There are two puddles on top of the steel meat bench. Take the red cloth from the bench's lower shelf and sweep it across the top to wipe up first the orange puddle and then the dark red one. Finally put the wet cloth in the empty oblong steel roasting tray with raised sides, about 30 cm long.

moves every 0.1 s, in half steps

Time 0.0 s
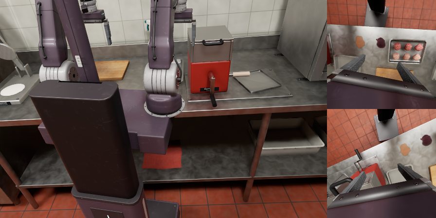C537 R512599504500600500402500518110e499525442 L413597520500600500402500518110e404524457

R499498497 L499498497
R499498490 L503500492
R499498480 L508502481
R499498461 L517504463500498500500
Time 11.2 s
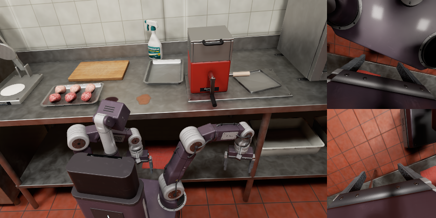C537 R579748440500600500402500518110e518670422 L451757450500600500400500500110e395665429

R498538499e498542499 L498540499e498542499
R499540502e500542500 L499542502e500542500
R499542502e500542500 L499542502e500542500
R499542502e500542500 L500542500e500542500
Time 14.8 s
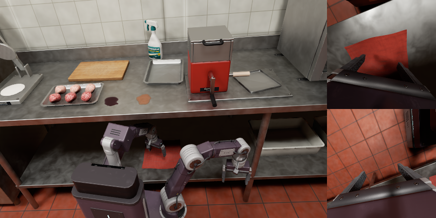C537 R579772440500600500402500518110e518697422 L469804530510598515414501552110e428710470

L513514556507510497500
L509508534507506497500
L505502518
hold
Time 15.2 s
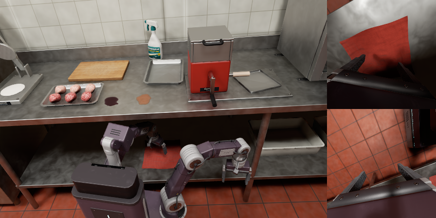C537 R579772440500600500402500518110e518697422 L470805536512598517417500555110e429715475

hold
hold
hold
hold
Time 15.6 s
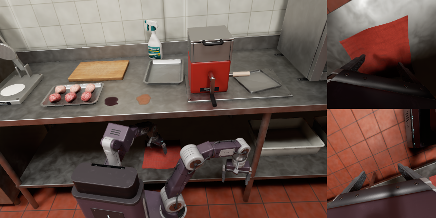C537 R579772440500600500402500518110e518697422 L470805536512598518416500555110e429715475

L499498497
L501496498
L501496498
hold
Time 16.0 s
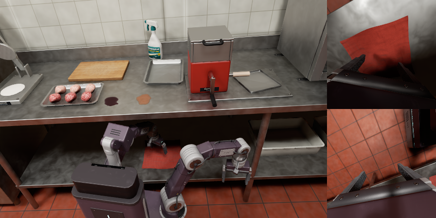C537 R579772440500600500402500518110e518697422 L470805536512598518416500555110e429715475

hold
hold
L502508504
L507518512
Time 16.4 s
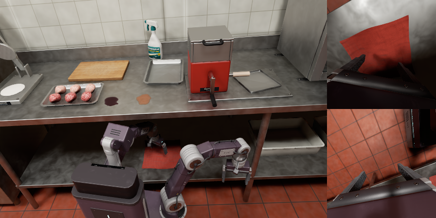C537 R579772440500600500402500518110e518697422 L471806537512598518416500555110e430715475

L515532524
L521544530
L521552530
L517550525
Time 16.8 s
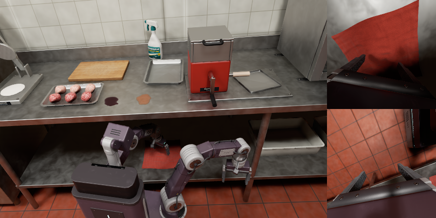C537 R579772440500600500402500518110e518697422 L475816543511598517416500555110e434724481

L510544514
L504536505
L500526500
L500518500
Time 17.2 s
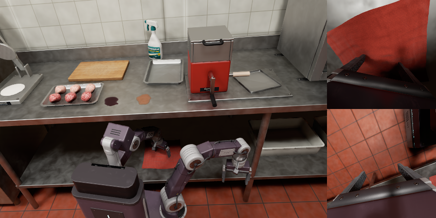C537 R579772440500600500402500518110e518697422 L476823544512598517416500555110e436730484

L500512500
L500506500
L498506499
hold
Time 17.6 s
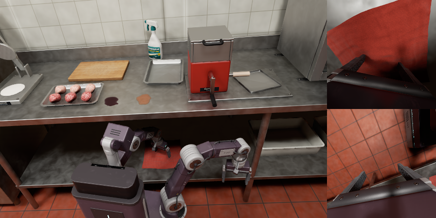C537 R579772440500600500402500518110e518697422 L476824544512598518416500555110e436730484

hold
L498504499498500499490
L498502499498500499490
L498502499500500500490
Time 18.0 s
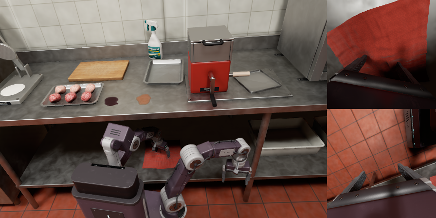C537 R579772440500600500402500518110e518697422 L476824544512598518416500555100e436730484

L498502499500500500490
L498502499500500500490
L498502499500500500490
L498502499500500500490
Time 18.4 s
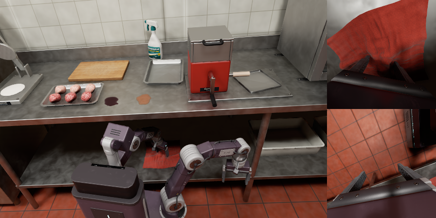C537 R579772440500600500402500518110e518697422 L476824544512598518416500555080e436730484

L498502499498500499490
L498502499498500499490
L499502497500500500490
L499502497500500500490
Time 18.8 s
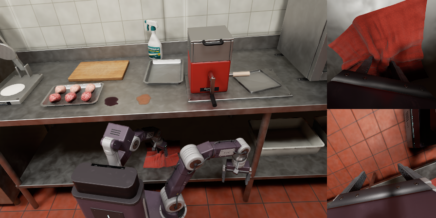C537 R579772440500600500402500518110e518697422 L476824544512598518416500555060e436730484

L501502498500500500490
L500502500500500500490
L498502499500500500490
L498502499498500499490
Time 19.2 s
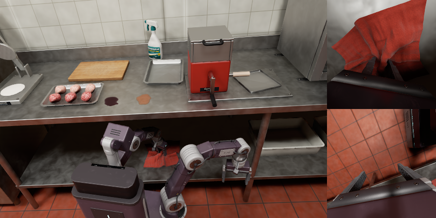C537 R579772440500600500402500518110e518697422 L476824544512598518416500555040e436730484

L498502499498500499490
L498502499500500500490
L498502499500500500490
L498502499500500500490
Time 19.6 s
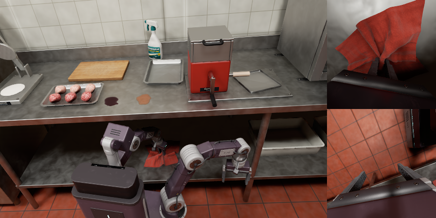C537 R579772440500600500402500518110e518697422 L476824544512598518417500555021e436730484

L498502499500500500490
L499502497500500500490
L499502497500500500494
L498502499500500500494
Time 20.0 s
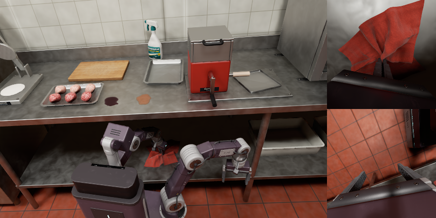C537 R579772440500600500402500518110e518697422 L476824544512598518417500555003e436730484

hold
L498500499
hold
hold
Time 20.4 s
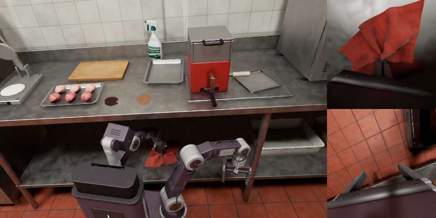C537 R579772440500600500402500518110e518697422 L476824544512598518417500555003e436730484

L499492497
L499480494
L499460490502500497500
L499444483505500496500
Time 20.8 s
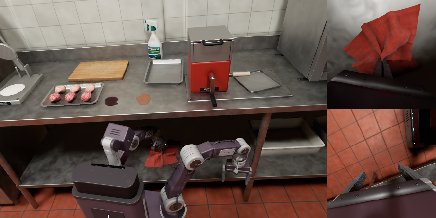C537 R579772440500600500402500518110e518697422 L476818542513597519417500555003e435727482

L497432472508500495500
L496426459508500495500
L497424443509500494500
L497426431509500494500
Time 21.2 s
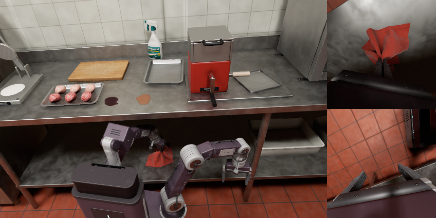C537 R579772440500600500402500518110e518697422 L475803533517595526417500555003e430712472

L495430420509498494500
L494434415506496494500
L493436412505492496500
L492438411501486498500
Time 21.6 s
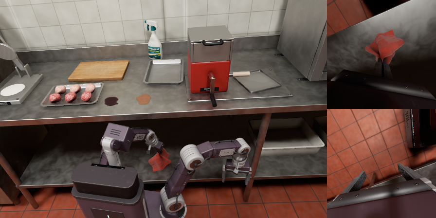C537 R579772440500600500402500518110e518697422 L474789515519593532414500551003e422700454

L490440410498482499500
L490442410497478501500
L490440410496476502500
L490436412494476501500
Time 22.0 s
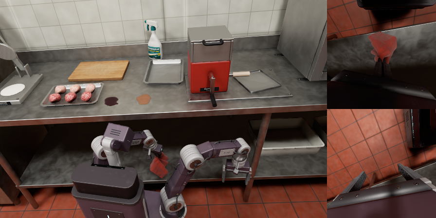C537 R579772440500600500402500518110e518697422 L472777496514593534407501537003e413694441

L491432415494476501500
L492428418494476501500
L493424424494478501500
L492422425494478501500
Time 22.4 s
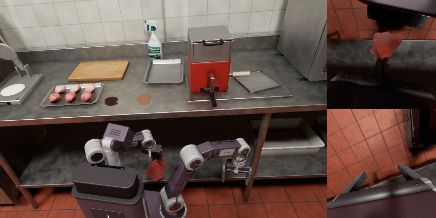C537 R579772440500600500402500518110e518697422 L471762480509594533402501522003e406693434

L493422424496476502500
L492424421496476502500
L492430418496478502500
L490438417494480501500
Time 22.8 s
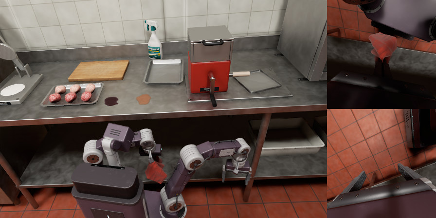C537 R579772440500600500402500518110e518697422 L469746463503594533400501506003e405693432

L491452422496486502500
L493468431497490501500
L496482447
L496490466
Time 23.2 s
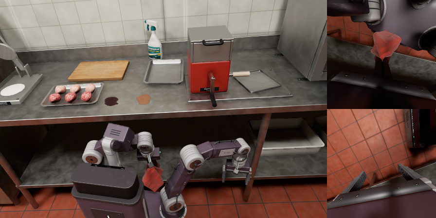C537 R579772440500600500402500518110e518697422 L468740450501595532400501500003e406693431

L498496484
hold
L500500500
hold
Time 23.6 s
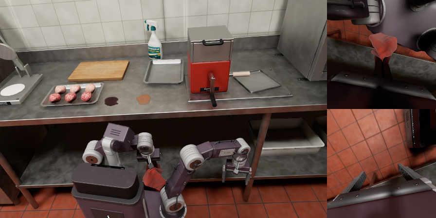C537 R579772440500600500402500518110e518697422 L468740449501595531400501500003e406693431

hold
hold
hold
hold
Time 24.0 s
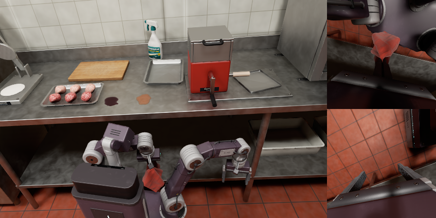C537 R579772440500600500402500518110e518697422 L468740449501595531400501500003e406693431

hold
hold
L499502502
hold
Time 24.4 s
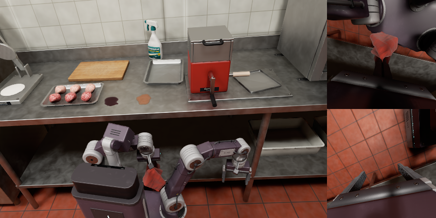C537 R579772440500600500402500518110e518697422 L468740449500595531400500500003e406693431

hold
L498498499
hold
hold
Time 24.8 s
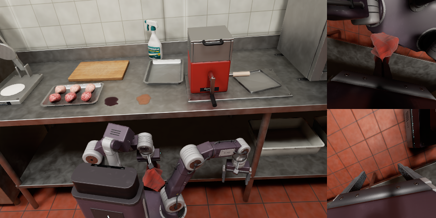C537 R579772440500600500402500518110e518697422 L468740449501595531400501500003e406693431

hold
hold
hold
R500496500 L499498502
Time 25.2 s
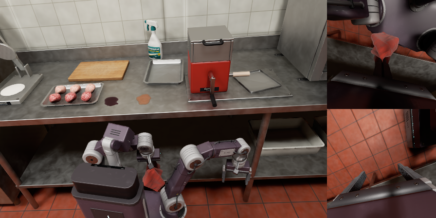C537 R579772440500600500402500518110e518697422 L468740449501595531400501500003e406693431

R500492500 L499494502
R499486502e500488500 L500488500e503488499
R499480502e500478500 L500480500e503478499
R499474502e500470500 L497474501e502470501
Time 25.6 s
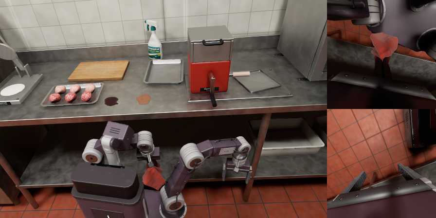C537 R579769440500600500402500518110e518695422 L468737449500595531400501500003e406690431

R498468499e500468500 L497468501e502468501
R498460499e500462500 L499462502e503462499
R500454500e500458500 L500456500e503458499
R499450502e500456500 L499450502e504456501
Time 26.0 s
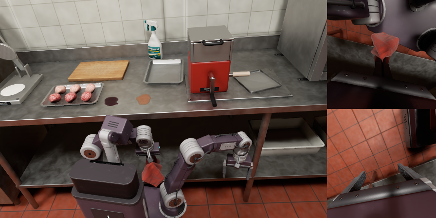C537 R579760440500600500402500518110e518688422 L468729449500595531400501500003e406683431

R499446502e500456500 L497446501e504458501
R500450500e500458500 L497450501e504458501
R500456500e500458500 L500456500e503458499
R499460502e500458500 L500460500e503458499
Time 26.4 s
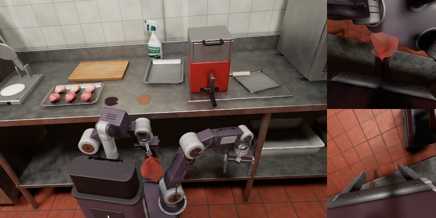C537 R579750440500600500402500518110e518679422 L468719449500595531400500500003e407674431

R499458502e500458500 L499460502e503458499
R497456501e500458500 L497458501e502458501
R498454499e500458500 L497456501e503458499
R500458500e500458500 L498458499e503458499
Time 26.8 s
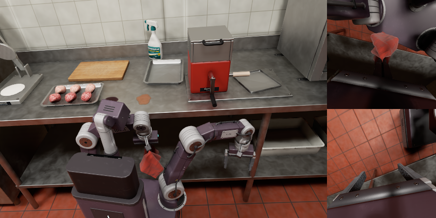C537 R579741440500600500402500518110e518670422 L468710449500595531400500500003e407665431

R500460500e500458500 L499460502e503458499
R499458502e500458500 L499458502e503458499
R499456502e500458500 L499456502e503458499
R499456502e500458500 L497458501e503458499
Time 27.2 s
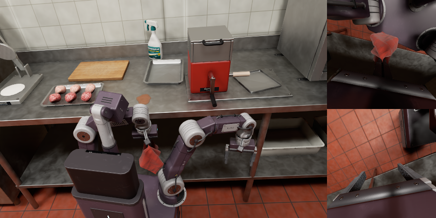C537 R579733440500600500402500518110e518661422 L468701449500595531400500500003e407656431

R498458499e500458500 L497460501e502458501
R498458499e500458500 L499460502e502458501
R499456502e500458500 L500456500e503458499
R499456502e500458500 L498456499e503458499
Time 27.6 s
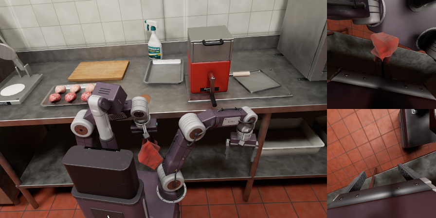C537 R579724440500600500402500518110e518652422 L468692449500595531400501500003e407647431

R499456502e500458500 L497456501e503458499
R498458499e500458500 L499458502e503458499
R497458501e500458500 L499458502e503458499
R499458502e500458500 L497460501e502458501
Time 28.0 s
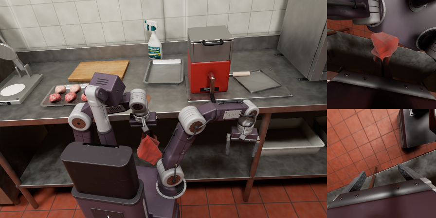C537 R579715440500600500402500518110e518643422 L468683449500595531400500500003e407639431

R499458502e500458500 L497460501e500458500
R500456500e500458500 L499456502e503458499
R498456499e500458500 L499456502e503458499
R497458501e500458500 L497458501e503458499
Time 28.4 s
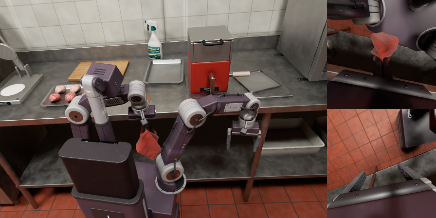C537 R579706440500600500402500518110e518634422 L468675449500595531400500500003e407630431

R499456502e500458500 L497458501e503458499
R499458502e502458501 L497458501e503458499
R499458502e500458500 L499458502e503458499
R497458501e500458500 L500458500e503458499
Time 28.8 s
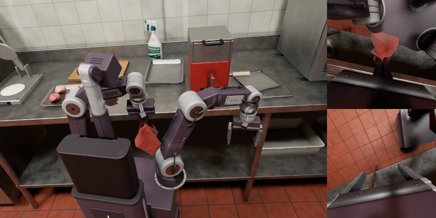C537 R579698440500600500402500518110e518626422 L468666449500595531400500500003e407621431

R500456500e500458500 L500458500e503458499
R500454500e500458500 L497456501e503458499
R499456502e500458500 L497458501e502458501
R497458501e500458500 L497458501e502458501
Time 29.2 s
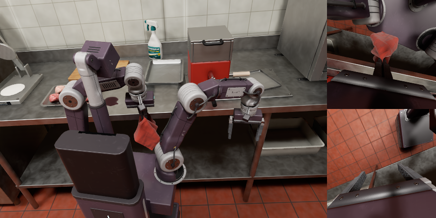C537 R579689440500600500402500518110e518617422 L468657449500595531400500500003e407612431

R497456501e500458500 L497458501e503458499
R497458501e500458500 L499458502e503458499
R499458502e500458500 L499458502e503458499
R499458502e500458500 L497458501e503458499
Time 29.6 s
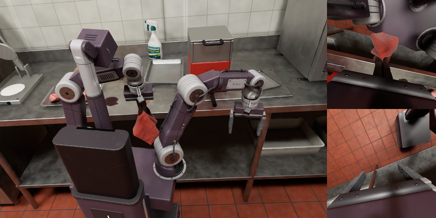C537 R579680440500600500402500518110e518608422 L468648449500595531400500500003e407603431

R500460500e500458500 L497460501e500458500
R497464501e500458500 L497466501e500458500
R497470501e502462501 L499472502e500462500
R499478502e502474501 L499480502e500472500
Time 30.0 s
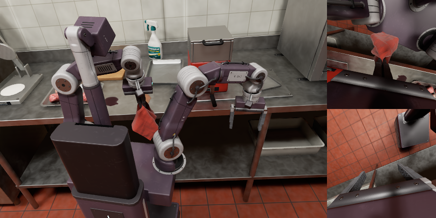C537 R579673440500600500402500518110e518599422 L468642449500595531400500500003e406595431

R499486502e500486500 L497486501e502484501
hold
hold
hold
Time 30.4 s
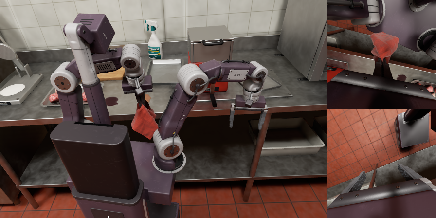C537 R579672440500600500402500518110e518598422 L468641449500595531400500500003e406593431

R498496499
hold
hold
hold
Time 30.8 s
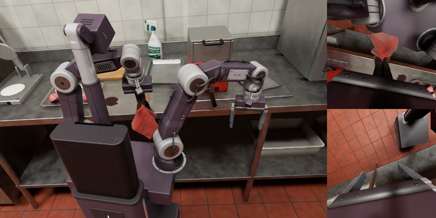C537 R579672440500600500402500518110e518598422 L468640449501595531400501500003e406593431

hold
L497498512
L496498528496500499500
L492498552494500498500
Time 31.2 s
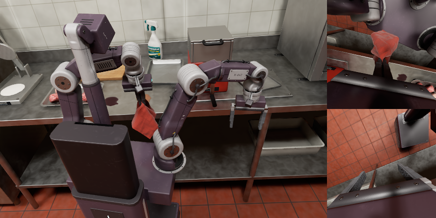C537 R579672440500600500402500518110e518598422 L467640453501596529400501500003e406593431

L490498574492500497500
L487498592491500496500
L488498602490500493500
R499498502 L486498606492500495500
